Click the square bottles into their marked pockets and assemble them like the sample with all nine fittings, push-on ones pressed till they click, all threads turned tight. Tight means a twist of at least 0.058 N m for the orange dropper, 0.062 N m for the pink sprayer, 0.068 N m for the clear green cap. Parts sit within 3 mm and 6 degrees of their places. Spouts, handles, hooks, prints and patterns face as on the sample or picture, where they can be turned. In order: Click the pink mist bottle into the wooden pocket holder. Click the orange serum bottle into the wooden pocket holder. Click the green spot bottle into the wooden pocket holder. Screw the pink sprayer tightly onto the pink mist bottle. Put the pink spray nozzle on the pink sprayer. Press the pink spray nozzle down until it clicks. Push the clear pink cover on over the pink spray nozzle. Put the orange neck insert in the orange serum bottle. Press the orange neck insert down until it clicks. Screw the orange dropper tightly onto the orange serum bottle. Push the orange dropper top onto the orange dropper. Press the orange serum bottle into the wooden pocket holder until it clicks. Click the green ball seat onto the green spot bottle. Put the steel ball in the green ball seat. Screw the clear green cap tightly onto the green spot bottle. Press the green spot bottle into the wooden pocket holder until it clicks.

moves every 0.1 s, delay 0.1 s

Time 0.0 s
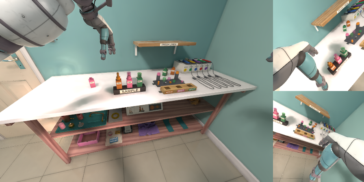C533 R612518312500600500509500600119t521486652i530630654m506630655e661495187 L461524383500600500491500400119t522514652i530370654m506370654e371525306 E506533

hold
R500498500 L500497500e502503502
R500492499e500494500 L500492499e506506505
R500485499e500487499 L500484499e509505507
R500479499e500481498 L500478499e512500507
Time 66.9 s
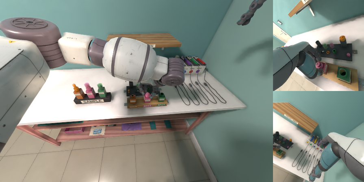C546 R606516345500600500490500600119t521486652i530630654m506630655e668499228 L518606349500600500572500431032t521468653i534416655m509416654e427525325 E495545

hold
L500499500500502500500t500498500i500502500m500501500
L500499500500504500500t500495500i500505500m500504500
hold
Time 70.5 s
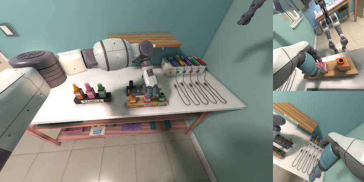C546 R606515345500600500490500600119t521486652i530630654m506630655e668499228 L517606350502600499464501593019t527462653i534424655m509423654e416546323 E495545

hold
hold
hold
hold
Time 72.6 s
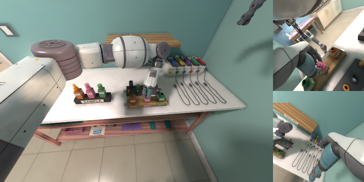C546 R606516345500600500490500600119t521486652i530630654m506630655e668499228 L518606350501600500529500596020t517463653i535421655m508425653e432539327 E495545

L498500501500500500500t500501500i500499500m500498500
L498500501500496500500t500505499i500495499m500494500
L499500501500489500500t502506500m501492501e493499499
L499499501500478500500t503504500m501491501
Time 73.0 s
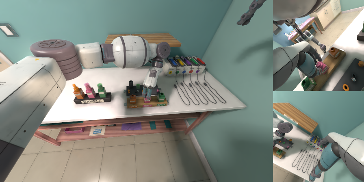C546 R606516345500600500490500600119t521486652i530630654m506630655e668499228 L518606350500600500528500596024t517465653i534419655m508422653e432539327 E495545

L499499500500467500500t503501501m501496501e473503495
L499500500500460499500m500499501
L499500500500457499500e460503491
L499500500500461499500
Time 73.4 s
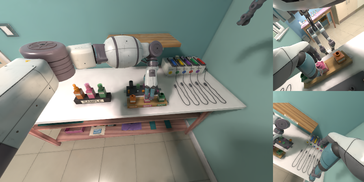C546 R606516345499600500490500600119t521486652i530630654m506630655e668499228 L518606350500600500488500599034t520469653i534415654m509415654e423540325 E495545

L499499499500470499500
L500500499500481499500t501500500e480500494
hold
hold
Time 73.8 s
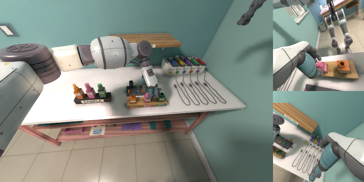C546 R606515345500600500490500600119t521486652i530630654m506630655e668499228 L518606350500600501447499585033t521469653i534415654m509415654e412540322 E495545

hold
hold
L499501500500502500500t500498500i499501500m500502500
L499501500500503500500t500495500i499504500m500505500
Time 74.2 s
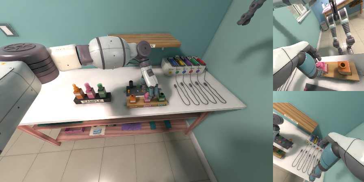C546 R606516345500600500490500600119t521486652i530630654m506630655e668499228 L518606350500600500446500584033t521469653i534415654m509415654e411540322 E495545

L499501500500503500500m500505500
Lt500495500i500504500m500505500
L500500500t500496500i500504500m500505500
L500500500500501500500t500499500i500504500m500501500
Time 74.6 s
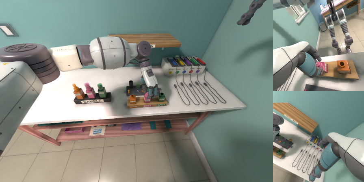C546 R606516345500600500490500600119t521486652i530630654m506630655e668499228 L517606350500600500449500586024t521464653i533419654m509420655e411540322 E495545

L500500500500507500500t500501500i500504500m500499500
L500501500500514500500t500498499i501500500m500502499
L501501500500525500500t500493498i500501499m500505498e524499507
L501501501500534500500t501489498i499503499m500506498
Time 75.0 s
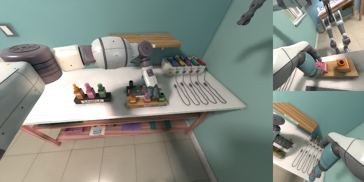C546 R606515345500600500490500600119t521486652i530630654m506630655e668499228 L517606350501600500457500590023t522464653i534422655m509420655e414541323 E495545

L501500500500539501500t500490498i499505499e538495509
L501500500500538501500t498490497m500506498
L500500499500531501500t496489497i499506498e527493505
L499500499500522501500t494488497i499507498m500506498
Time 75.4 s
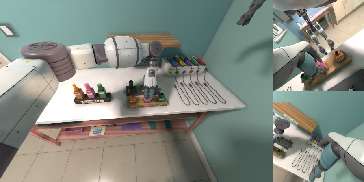C546 R606516345500600500490500600119t521486652i530630654m506630655e667499228 L518606350501600500505500600020t526462653i534421655m509422654e427540326 E495545

L499500500501512501500m500504499
Lt492488496m500503499
hold
hold
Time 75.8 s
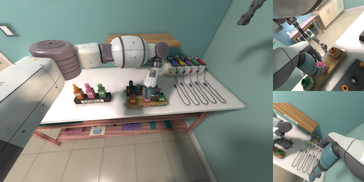C546 R606516345500600500490500600119t521486652i530630654m506630655e668499228 L518606350501600500525500597018t527462653i533421655m508425654e431539327 E495545

Lt490488496
Lt495494498i500503499m500501499
L499501500500501500500t500500501i500501500m500501500
Lt500501500i500499500m500499500
L500501500
Lt499500499i500499500m500498500
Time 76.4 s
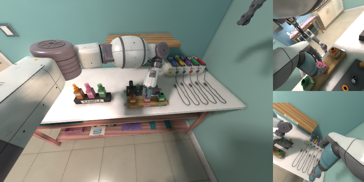C546 R606516345500600500490500600119t521486652i530630654m506630655e668499228 L518606350501600500526500597020t528463654i534421655m508425654e432539327 E495545

Lt499501500i500498500m500498500
L499499500500498500500t499505500i500494500m500493500
L500495500500494500500t496506500i500495500m501491501
L501490501500488500500t495504500i500498500
L502486502500482500500t495501500m501497501e491493499
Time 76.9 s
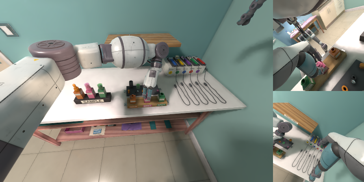C546 R606516345500600500490500600119t521486652i530630654m506630655e668499228 L518606350501600500523500597030t527467653i533415655m508418654e431539327 E495545

L504484504500477500500m501500500e488491498
L506484507500472500500e484495497
L509488510500468500500e484498497
L511494513500467499500e485499497
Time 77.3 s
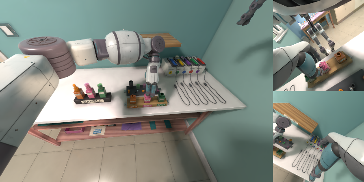C546 R606516345500600500490500600119t521486652i530630654m506630655e668499228 L520600352500600500492500600033t522469653i533416655m509415655e427537326 E495545

L513498516500467499500e486501497
L515503518500467499500e488502497
L517508519500467499500e490505498
L518510520500467499500e491503498
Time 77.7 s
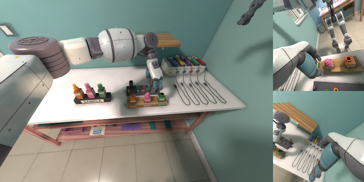C546 R606516345500600500490500600119t521486652i530630654m506630655e668499228 L525599357499600500448500586033t522468653i533416655m509415655e422536325 E495545

L517515520500467499500e489505497
L517517522501467499500e490503497
L517520521501467499500e492503498
L517522520501467499500e493500498
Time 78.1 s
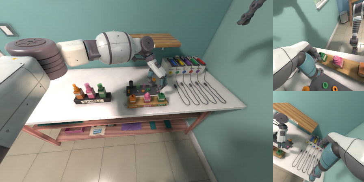C546 R606515345500600500490500600119t521486652i530630654m506630655e668499228 L531604366499600499416500554033t522468653i533416655m509415655e419537324 E495545

L516522519501467499500e494495498
L514521517502467499500e497488499
L511520513502469499500e498484499
L507516510501473499500e500480499
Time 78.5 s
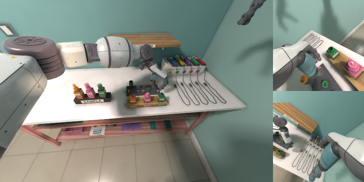C546 R606515345500600500490500600119t521486652i530630654m506630655e668499228 L538612374499600499401499510033t522468653i533416655m509415654e418535324 E495545

L504513506501478499500
L503509504501484499500
L502507501501490500500
L501505501
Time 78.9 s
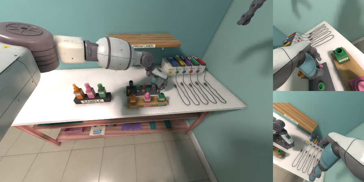C546 R606515345500600500490500600119t521486652i530630654m506630655e668499228 L540617377500600500402500478033t522468653i533416655m509415654e419528324 E495545

hold
L500501500
hold
hold
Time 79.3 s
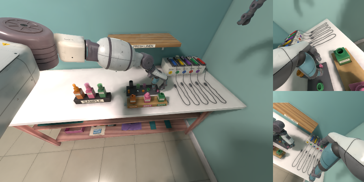C546 R606515345500600500490500600119t521486652i530630654m506630655e668499228 L540619377500600500403500474033t522468653i533416655m509415654e420526324 E495545

L500504500t499497500i500504500m500504500
L501508500t499495500i500505500m500505500
L501512500i500505500m500505500
L500511500t500496500i500504500m500505500
L500509500t500499500i500501500m500501500e501501500
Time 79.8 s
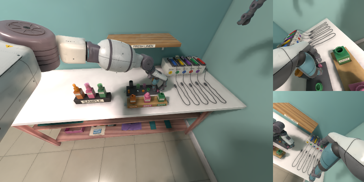C546 R606515345500600500490500600119t521486652i530630654m506630655e668499228 L541621377500600500403500475024t521464653i533420655m509419655e421528324 E495545

L500505500t501495499i500503499m499503499
Lt500498500i500501500m500501500
Lt500496499i500502499m500502499
Lt501492498i500504499m500504499
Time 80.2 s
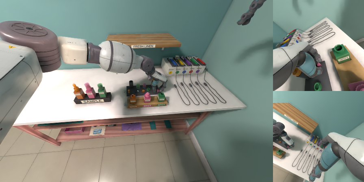C545 R606515345500600500490500600119t521486652i530630654m506630655e668499228 L541623377500600500403500475019t521462653i533423654m509423654e421528325 E495545

Lt501487497i499506499m499506498
Lt501489497i499505499
Lt500499500i500501500m500501500
Lt500505501i500499500m501498501
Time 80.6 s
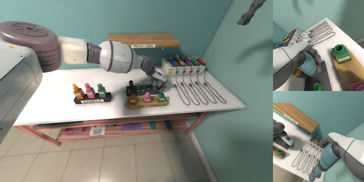C546 R606515345500600500490500600119t521486652i530630654m506630655e668499228 L541623377500600500403500475006t522454651i533427653m508427653e421528324 E495545

L498499499
L496493498t500502501i500499501m500499501
L491484494500499500500
L484476489500498500500
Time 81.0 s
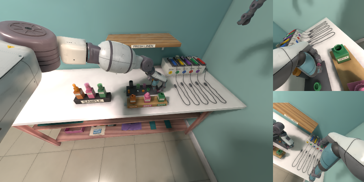C546 R606515345500600500490500600119t521486652i530630654m506630655e668499228 L540622377500600500403500475011t522458652i533426654m509426654e420528324 E495545

L476469482500497500500t500501501e473467488
L470465476500497500500t500498501i501503500m500504500e469461483
L469462471500496500500t500497500i501504500e466459479
L468465467499496500500t500495500i500504500m500504500e466461476
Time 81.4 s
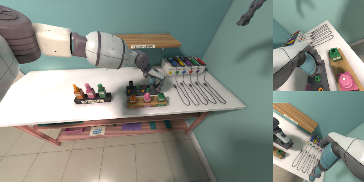C546 R606516345499600500490500600119t521486652i530630654m506630655e668499228 L532611371500600501404500471011t521458653i533427654m509427654e411516319 E495545

L473468468499496500500t500495500i500505500m500504500
L483482479i500505500m500504500
L495494491t500496500i500505500m500504500
Lt500499500i500501500m500499500
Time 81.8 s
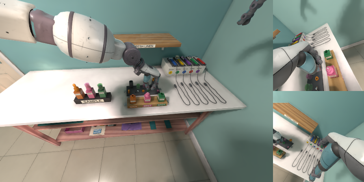C545 R606515345499600500490500600119t521486652i530630654m506630655e668499228 L521599359500600501406501466000t522452653i534433655m509432654e399501311 E495545

Lt500497499i499502499m500501499
Lt500497499m500501500
Lm500502500
Li500501500
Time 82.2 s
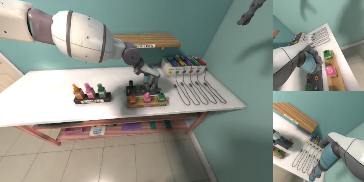C546 R606516345500600500490500600119t521486652i530630654m506630655e668499228 L521599358500600500406500466000t522450653i533435654m509434654e399502310 E495545

L503503502t500500499i500499500m500499500
L507507506t500505500i500495500m500495500
L513513512t500509501i501490501m500491501
L518518517500501500500t500509501i500491501m500492501
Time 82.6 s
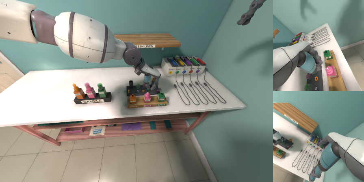C546 R606515345500600500490500600119t521486652i530630654m506630655e668499228 L522600359500600500406500466000t522450652i533434654m509433654e400503312 E495545

L524524523i500494500e527523518
L528529527501501500500m500498500e532525519
L528528527501501500500e532528518
L526525524501501500500e527526514
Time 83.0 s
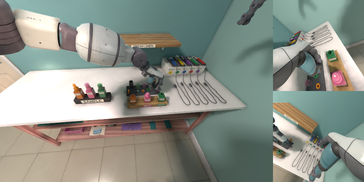C546 R606515345500600500490500600119t521486652i530630654m506630655e668499228 L531609368500600500405500468013t521459653i533425654m509425655e410512318 E495545

L520519518501501499500e522520510
L514514513501501499500
L508507508
L504504503
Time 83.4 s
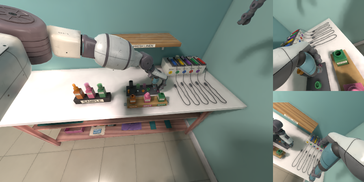C546 R606515344500600500490500600119t521486652i530630654m506630655e667499228 L540617376500600500405500469014t522459653i533425654m509425655e420521323 E495545

L501502502
hold
hold
hold
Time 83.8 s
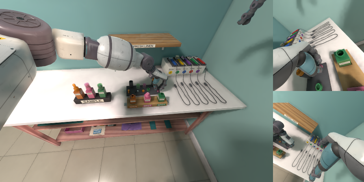C546 R606515344500600500490500600119t521486652i530630654m506630655e668499228 L541618377500600500405500469014t522459653i533425654m509425655e421522324 E495545

L500503500
L500507500
L500510500
L500510500
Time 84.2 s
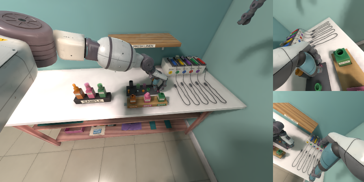C546 R606515344500600500490500600119t521486652i530630654m506630655e668499228 L541620377500600501405500469014t522459653i533425654m509425655e421523324 E495545

L500508500
L500505500
hold
hold
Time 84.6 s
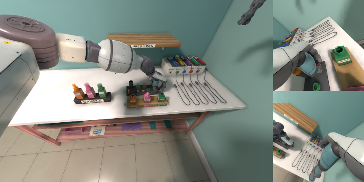C546 R606515344500600500490500600119t521486652i530630654m506630655e668499228 L541623377500600501405500469014t522459653i533425654m509425655e421525324 E495545

hold
Lt500498500i500501500m500502500
Lt500495500i500504500m500505500
Lm500505500
Lt500495500i500504500m500506500
Lt500499500i500504500m500506500
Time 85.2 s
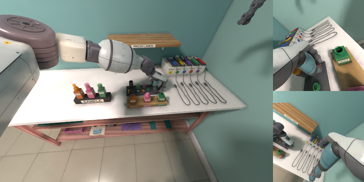C546 R606515344500600500490500600119t521486652i530630654m506630655e668499228 L541623377500600501405500469008t522457653i534427654m509428655e422525324 E495545

Li500505500m500500499
Lt500497499i500501500m500502499
Lt500494498m500503498
hold
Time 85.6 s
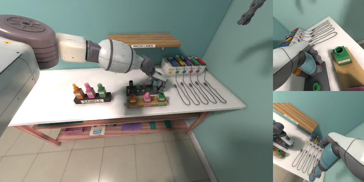C546 R606515344500600500490500600119t521486652i530630654m506630655e668499228 L541623377500600501405500469006t522457654i534430655m509430655e421525324 E495545

Lm500503499
Li499502499
hold
hold
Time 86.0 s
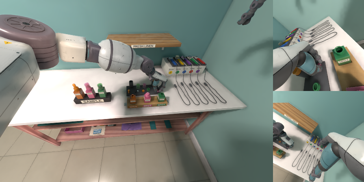C546 R606515344500600500490500600119t521486652i530630654m506630655e668499228 L541623377500600501405500469005t522456653i534429655m509431655e422525324 E495545

L498495499
L495488496e494488497
L488478491e487480494
L482472485e479476490
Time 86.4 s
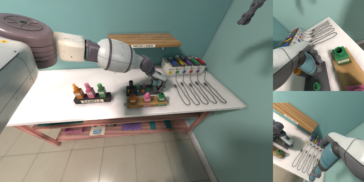C546 R606515344500600500490500600119t521486652i530630654m506630655e668499228 L540621376500600501405500469005t522456653i533429655m509431655e420523323 E495545

L474466479e471472486
L470463473
L468463469
L469465466499498501500e466466476
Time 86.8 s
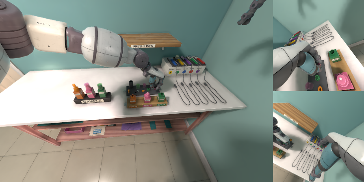C546 R606515344499600500490500600119t521486652i530630654m506630655e668499228 L531608368500600501405501469005t522456653i533429655m509431655e409512318 E495545

L473472467499497501500e472465476
L479479469499496500500e479468478
L485490474499496500500e486476483
L490496480499496500500e493481488
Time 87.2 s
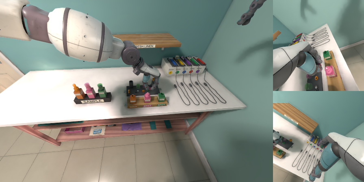C546 R606515345499600500490500600119t521486652i530630654m506630655e668499228 L520596355500600501406501466005t522456653i533429655m509431655e397498308 E495545

L495500489499497500500e499489494
L499502496e501495498
L500502499500499501500e502500501
L500501500e501501501
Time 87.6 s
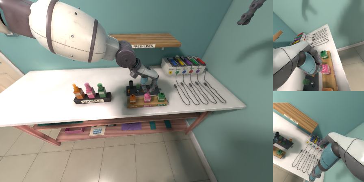C546 R606515345500600500490500600119t521486652i530630654m506630655e668499228 L517595350501600501408501462005t522456653i533429655m509431655e396492305 E495545

L500500500
hold
hold
L500502500501503498500
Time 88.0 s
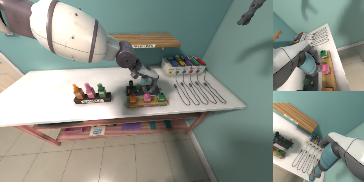C546 R606515345500600500490500600119t521486652i530630654m506630655e668499228 L517596350500600501408500461005t522456653i533429655m509431655e396493305 E495545

L500504500503506497500
L500507500
L500506500
L500507500e503501502
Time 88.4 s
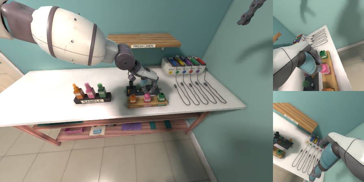C546 R606515345500600500490500600119t521486652i530630654m506630655e668499228 L517598350503600504406504466005t522456653i533429655m509431655e394496305 E495545

L500506500e502500501
Le502500501
L500502500
hold
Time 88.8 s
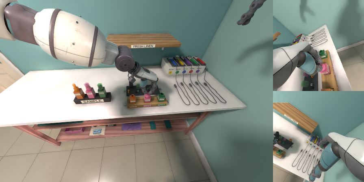C546 R606515345500600500490500600119t521486652i530630654m506630655e668499228 L517599350503600504406504466005t522456653i533429654m509431655e394497306 E495545

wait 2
L500503500t500492498i500503499m499504498
L500505500t501487496i499505498m499507497
L500506500t501484495i499507497m499508496
L500506500i499506498m500507497
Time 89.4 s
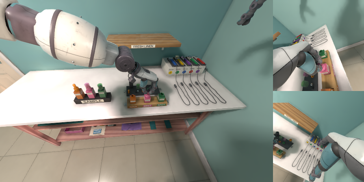C546 R606515345500600500490500600119t521486652i530630654m506630655e668499228 L517600350503600504406504466004t522455653i534430654m509432654e394497306 E495545

L500506500t501484495m500507497
L500506500500501500500
hold
hold
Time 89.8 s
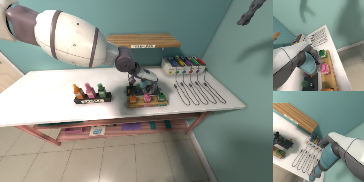C545 R606515345500600500490500600119t521486652i530630654m506630655e668499228 L517600350503600504406504466002t522454653i534431654m509432654e394497306 E495545

L500505500t501488497i499504499m499505498
L500504500t500496499i500501499m500502499
L501503500t500501500i500499500m501500500
L501502500m500499500
L500502500t500501500i500499500m500499500
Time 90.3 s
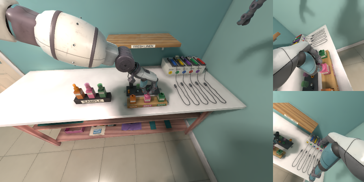C546 R606515345500600500490500600119t521486652i530630654m506630655e668499228 L517600350503600504406504467005t522456653i534430654m509432654e394497306 E495545

Li500499500
L500501500t500502500i500496500m500496500
L500500500t500505499i500493500m500491500
L500495500t500506499i500493500m500490500
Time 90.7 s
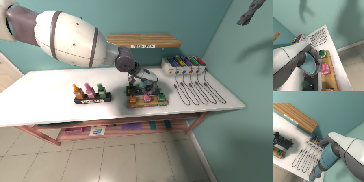C546 R606515345500600500490500600119t521486652i530630654m506630655e668499228 L517600350503600504406504467009t521458653i534427654m509429654e394497306 E495545

L501489500t500503500i500497501m500495501
L504487502498500502500e505493500
L508490503497500503500t500499501
L513494504m500501500
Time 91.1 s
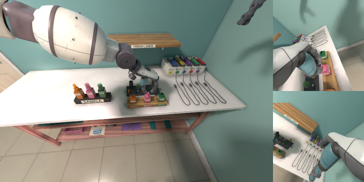C546 R606515345500600500490500600119t521486652i530630654m506630655e668499228 L518596350502600502406502467019t521462653i534423655m509422655e394496306 E495545

L514498505499500501500
L510501504
L504503501
L500505500
